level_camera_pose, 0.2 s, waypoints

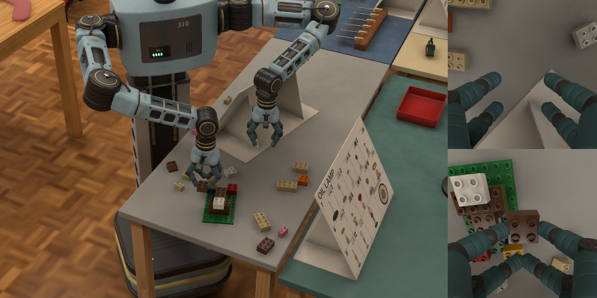R -45 1336 1573, -3 100 1, -98 -3 19, 25, tips 18 -19 130, 19 22 131, -19 5 125, -19 -5 126. L 145 1317 1757, 0 100 -1, -100 0 7, 43, tips 18 30 131, 19 -29 131, -19 -29 131, -19 30 131. Base. Camera 1429, 1 61 79, 100 -1 0
R489834643497600501402497519025t500500500i500500500m500500500r500500500 L536829689500600499400500507043t500500500i500500500m500500500r500500500 B500500500

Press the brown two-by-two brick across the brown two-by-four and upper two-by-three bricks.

R500833641497600500401497510010t501525489i500462479m500481489r500519489 L537829690500600500400500507043m500501499
